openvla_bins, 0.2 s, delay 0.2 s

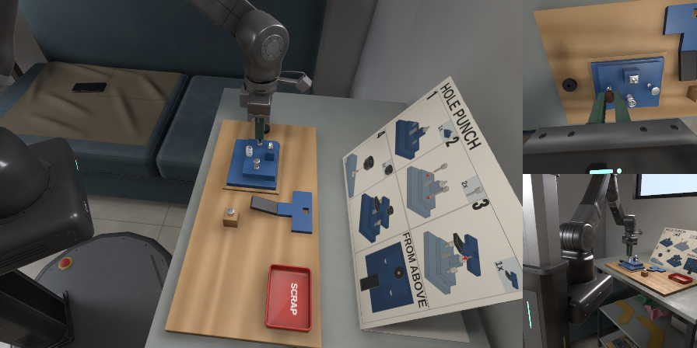R -4 -103 714, -3 64 77, -9 76 -64, 13. Camera 1346, 3 -64 -77

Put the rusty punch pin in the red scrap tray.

130 129 105 127 136 121 1
